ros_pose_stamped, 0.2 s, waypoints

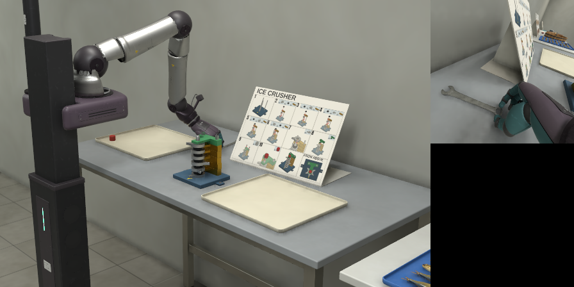R 588 -56 17, 42 7 -91, 16 -99 0, 9, tips 16 29 123, 17 62 124, 6 44 73, -10 40 65, -22 39 59. Base. Camera -1142 -1862 813, 66 69 -30, 72 -69 0
pose: {position: {x: 0.5884, y: -0.0558, z: 0.0170}, orientation: {x: -0.973, y: -0.080, z: -0.215, w: 0.017}}
gripper: {position: 0.0086}
thumb: {thumb_x: 0.0159, thumb_y: 0.0292, thumb_z: 0.1227}
index: {index_x: 0.0166, index_y: 0.0618, index_z: 0.1236}
middle: {middle_x: 0.0063, middle_y: 0.0438, middle_z: 0.0727}
ring: {ring_x: -0.0099, ring_y: 0.0400, ring_z: 0.0647}
little: {little_x: -0.0216, little_y: 0.0394, little_z: 0.0585}
base: {forward: 0.0000, left: 0.0000, turn_left: 0.000}

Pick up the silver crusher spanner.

pose: {position: {x: 0.5900, y: -0.0560, z: 0.0134}, orientation: {x: -0.973, y: -0.080, z: -0.215, w: 0.017}}
gripper: {position: 0.0196}
thumb: {thumb_x: 0.0154, thumb_y: 0.0225, thumb_z: 0.1244}
index: {index_x: 0.0149, index_y: 0.0712, index_z: 0.1257}
middle: {middle_x: 0.0063, middle_y: 0.0437, middle_z: 0.0740}
ring: {ring_x: -0.0099, ring_y: 0.0401, ring_z: 0.0660}
little: {little_x: -0.0215, little_y: 0.0394, little_z: 0.0596}
base: {forward: 0.0000, left: -0.0001, turn_left: 0.000}
